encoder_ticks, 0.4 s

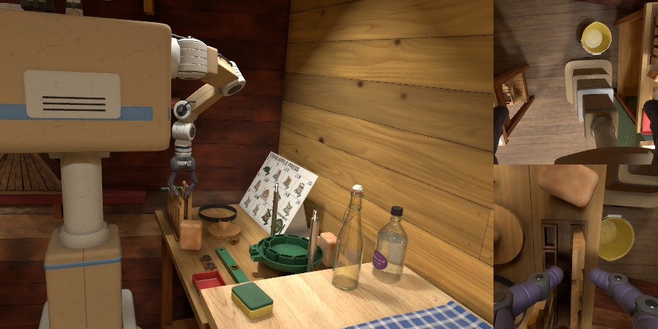R joints 80 43 -122 98 -51 -13 51, 329 -328 983, 0 1 -100, -3 100 1, 24, tips 0 -20 146, 0 20 147. L joints 157 -10 -146 69 -54 84 -109, 391 123 1494, 0 0 -100, 0 -100 0, 126, tips 0 75 146, 0 -74 147. Torso joints 757. Base. Camera -1060 -61 1476, 91 -34 -25, -33 -94 6
2954,2538,657,3167,1465,1900,2633,24,0,-20,146,0,20,147,3830,1935,385,2833,1435,2999,809,126,0,75,146,0,-74,147,757,0,0,2048

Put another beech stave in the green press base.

2939,2533,655,3151,1477,1897,2623,24,0,-20,146,0,20,146,3830,1935,385,2833,1435,2999,809,126,0,75,146,0,-74,147,757,0,0,2048
